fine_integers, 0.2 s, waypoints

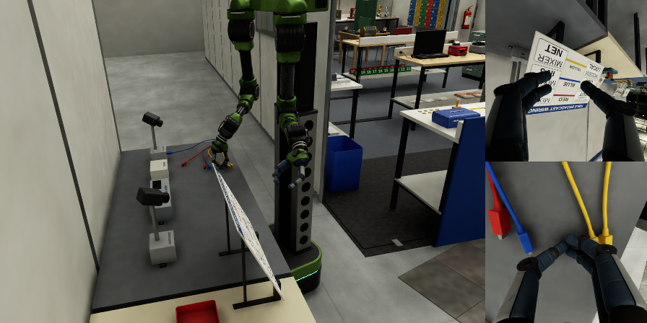R 313 -76 17, 1 3 -100, -99 17 -1, 0, tips 0 -6 145, 12 7 146, -12 5 147. L 347 589 230, 76 31 -57, -37 93 0, 44, tips 0 31 145, 12 -30 146, -12 -30 147. Base. Camera 1042 1612 899, -41 -81 -42, -88 47 -3
31310,-7607,1692,-20068,23787,265,0,0,-580,14548,1152,744,14641,-1151,512,14672,34685,58858,22991,-4146,21489,2186,4389,0,3106,14546,1151,-3028,14619,-1152,-2959,14659,0,0,0

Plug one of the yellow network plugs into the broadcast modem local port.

31102,-7656,3058,-20052,23754,291,0,0,20,14248,1152,244,14441,-1151,-88,14472,34655,58862,22995,-4145,21464,2182,4399,0,3112,14541,1151,-3038,14612,-1151,-2968,14653,-22,1,-3
